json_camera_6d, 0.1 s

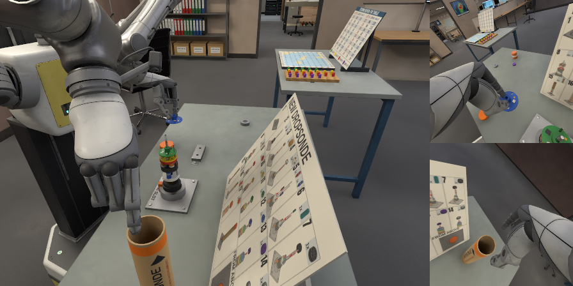R -116 80 360, 2 85 52, 32 49 -81, 48, tips 11 7 134, 16 95 135, 7 47 80, -11 43 71. L -131 -93 804, 25 88 39, -59 46 -66, 3, tips 16 -33 134, 18 -57 135, 7 -49 68, -11 -47 61. Base. Camera 566, -1 -86 -52
{"right": {"position": [-0.116, 0.080, 0.360], "rotation": [0.946, -0.183, 0.268, 0.324, 0.486, -0.812], "gripper": 0.048, "thumb": [0.011, 0.007, 0.134], "index": [0.016, 0.095, 0.135], "middle": [0.007, 0.047, 0.080], "ring": [-0.011, 0.043, 0.071]}, "left": {"position": [-0.131, -0.093, 0.804], "rotation": [0.767, 0.064, -0.638, -0.590, 0.461, -0.663], "gripper": 0.003, "thumb": [0.016, -0.033, 0.134], "index": [0.018, -0.057, 0.135], "middle": [0.007, -0.049, 0.068], "ring": [-0.011, -0.047, 0.061]}, "base": [0.000, 0.000, 0.000]}

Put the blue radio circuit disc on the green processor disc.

{"right": {"position": [-0.115, 0.081, 0.360], "rotation": [0.946, -0.183, 0.268, 0.324, 0.485, -0.812], "gripper": 0.048, "thumb": [0.011, 0.007, 0.134], "index": [0.016, 0.095, 0.135], "middle": [0.006, 0.047, 0.080], "ring": [-0.011, 0.043, 0.071]}, "left": {"position": [-0.131, -0.080, 0.747], "rotation": [0.729, 0.075, -0.680, -0.638, 0.433, -0.637], "gripper": 0.000, "thumb": [0.016, -0.046, 0.130], "index": [0.020, -0.044, 0.130], "middle": [0.007, -0.049, 0.068], "ring": [-0.011, -0.047, 0.061]}, "base": [0.000, 0.000, 0.000]}
